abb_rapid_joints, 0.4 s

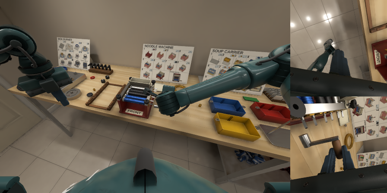R joints 104 26 -115 124 -139 92 30, 484 -110 150, 78 -20 -59, 57 -16 80, 17. L joints 115 70 -99 118 -75 100 -89, 375 308 223, 0 0 -100, 68 -73 0, 0. Torso joints 433. Base. Head 0 42. Camera 113 0 488, 74 0 -67, 0 -100 0
T_ROB_R: MoveAbsJ [103.8,25.6,-115.0,124.4,-139.1,91.8,30.5], vmax, fine, tool0;
T_ROB_R: g_MoveTo 16.6;
T_ROB_L: MoveAbsJ [115.0,70.2,-98.6,117.5,-75.5,99.5,-88.9], vmax, fine, tool0;
T_ROB_L: g_MoveTo 0.0;
Set_torso [433.1];
Set_base [0.0,0.0,0.0];
Set_head [0.0,42.0];

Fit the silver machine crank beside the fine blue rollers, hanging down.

T_ROB_R: MoveAbsJ [103.1,25.3,-115.1,121.3,-139.6,89.6,29.0], vmax, fine, tool0;
T_ROB_R: g_MoveTo 0.0;
T_ROB_L: g_MoveTo 0.3;
